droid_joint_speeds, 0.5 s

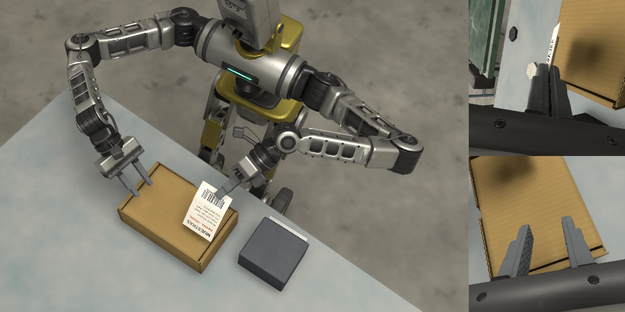R joints 96 39 -79 87 -64 63 -31, 526 -52 148, 18 71 -68, 97 -23 2, 34. L joints 126 63 -99 127 -101 55 -29, 465 144 210, 74 -40 -54, -57 5 -82, 0. Torso joints 399. Base. Camera 937 395 1403, -43 -20 -88, -49 87 4

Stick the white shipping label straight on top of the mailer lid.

[0.00, 0.00, 0.00, 0.00, 0.00, 0.00, 0.00, 0.69, -0.10, -0.59, -0.07, -0.19, -0.36, -0.02, 0.53, 1.00, -0.001, 0.000, 0.000, 0.000]
